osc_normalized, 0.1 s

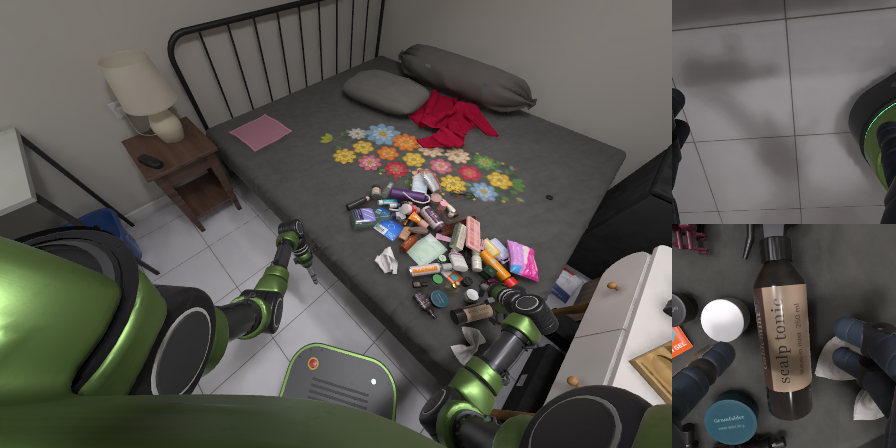R 455 -447 106, 9 -19 -98, -89 -45 0, 68, tips 0 -43 145, 12 42 147, -12 41 147. L 483 247 -7, 5 0 -100, -69 -73 -3, 126, tips 0 75 145, 12 -74 147, -12 -74 147. Base. Camera 102 17 947, 55 14 -82, 25 -97 0

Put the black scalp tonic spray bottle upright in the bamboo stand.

[-0.003, 0.007, -0.015, 0.051, 0.028, -0.001, -0.07, 0.000, 0.000, 0.000, 0.000, 0.000, 0.000, 0.000, 0.000, 0.000, 0.000, 0.000, 0.000, 0.000, 0.000, 0.000, -1.00, 0.000, 0.000, 0.000, 0.000, 0.000, 0.000, 0.000, 0.000, 0.000, 0.000, 0.000, 0.000]
